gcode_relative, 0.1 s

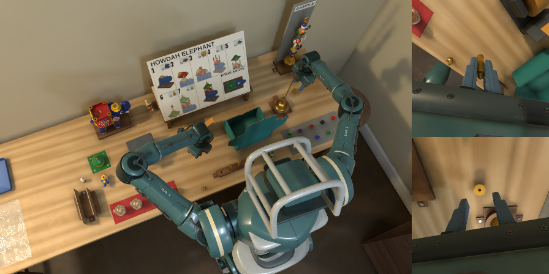R 562 -447 834, -1 2 -100, -98 -18 1, 42. L 384 122 919, 0 0 -100, 51 -86 0, 12. Base. Camera -79 309 2325, 34 -15 -93, -36 -93 2

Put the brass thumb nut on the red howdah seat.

T1 G91 G1 X0.1 Y0.1 Z-3.3 A0.0 B0.0 C2.0 S42.4
T2 G91 G1 X0.0 Y0.0 Z0.0 A0.0 B0.0 C0.0 S6.0
